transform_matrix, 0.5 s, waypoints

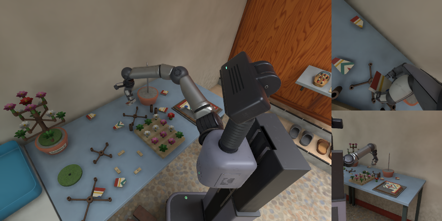R 483 -477 145, -26 38 -89, 42 -79 -46, 24, tips 13 13 104, 12 63 105, 6 38 53, -8 35 47. Base. Camera 297 350 867, -4 -72 -69, -100 0 5
matrix: 0.870 0.416 -0.264 0.483 0.490 -0.786 0.377 -0.477 -0.051 -0.457 -0.888 0.145; gripper: 0.024; thumb: 0.013 0.013 0.104; index: 0.012 0.063 0.105; middle: 0.006 0.038 0.053; ring: -0.008 0.035 0.047
base: 0.000 0.000 0.000

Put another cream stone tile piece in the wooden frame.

matrix: 0.703 0.494 -0.511 0.349 0.710 -0.456 0.537 -0.497 0.032 -0.740 -0.671 0.145; gripper: 0.009; thumb: 0.014 0.029 0.102; index: 0.015 0.048 0.102
